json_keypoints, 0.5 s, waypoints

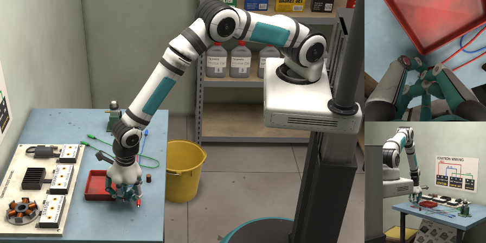R 582 356 28, 9 2 -100, -98 -19 -9, 10, tips 0 -7 136, -15 5 114, 7 14 134, -7 15 134, 20 8 89. Base. Camera 260 1516 1145, 10 -82 -57, -99 -13 1
{"arm": {"points": [571.6, 353.9, 147.1, 597.0, 359.1, 28.9, 567.8, 353.4, 26.2], "thumb": [0.0, -6.6, 135.9], "index": [-15.2, 4.8, 114.1], "middle": [7.0, 14.5, 134.5], "ring": [-7.2, 14.6, 134.5], "little": [20.4, 7.7, 89.2]}, "base": [0.0, 0.0, 0.000]}

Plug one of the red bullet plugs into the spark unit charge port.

{"arm": {"points": [572.9, 377.5, 158.2, 594.2, 380.6, 39.7, 574.5, 377.7, 37.8], "thumb": [0.0, 9.8, 122.0], "index": [-21.2, 6.8, 103.2], "middle": [3.0, 2.2, 126.0], "ring": [-3.1, 2.5, 126.0], "little": [19.8, 6.8, 92.8]}, "base": [0.1, 0.0, 0.000]}
